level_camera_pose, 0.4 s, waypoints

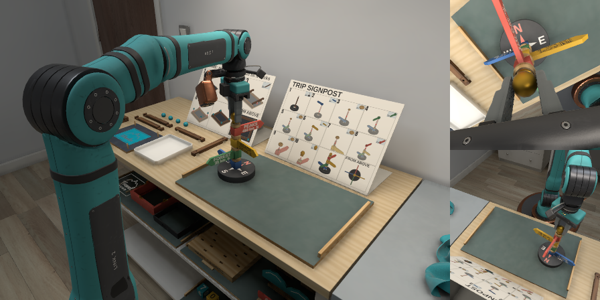R 20 398 975, 0 100 0, 43 0 -90, 30. Camera 624, -1 47 88, 100 3 0
R505599494500600500543500410030

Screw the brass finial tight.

R505600494500600500447500415017
